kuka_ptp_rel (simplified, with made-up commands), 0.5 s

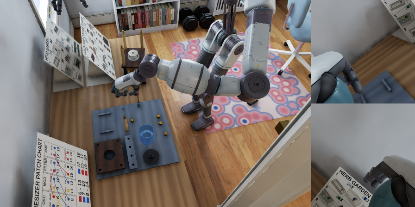R joints 93 44 -71 92 -121 78 -135, 817 -219 463, 0 0 -100, 100 0 0, 119, tips 21 -14 152, 30 130 154, 6 130 155. L joints 51 51 -46 104 48 -62 24, 716 259 219, 4 -1 -100, -95 31 -4, 15, tips 24 -34 133, 26 -82 135, 9 -55 92. Torso joints 557. Base. Camera 881 1011 1162, -24 -55 -80, -91 41 -1

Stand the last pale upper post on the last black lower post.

R: PTP_REL {A1 -0.01, A2 0.06, A3 0.02, A4 0.07, A5 0.01, A6 0.00, A7 0.01}
L: PTP_REL {A1 -0.68, A2 -0.77, A3 0.43, A4 -10.26, A5 2.32, A6 6.13, A7 -6.55}
